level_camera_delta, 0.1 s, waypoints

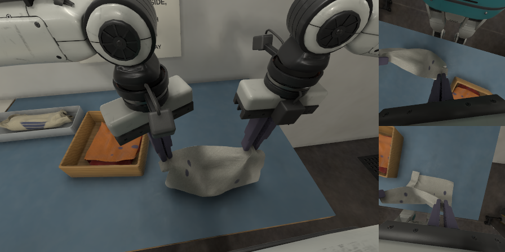R 141 325 220, -4 100 2, 99 3 14, 10. L -54 324 193, 4 100 3, -84 5 -54, 2. Base. Head -10 50. Camera 519, 0 76 64, 100 0 0

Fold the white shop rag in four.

R502513482493500500498 L503513481495520501501 E499500
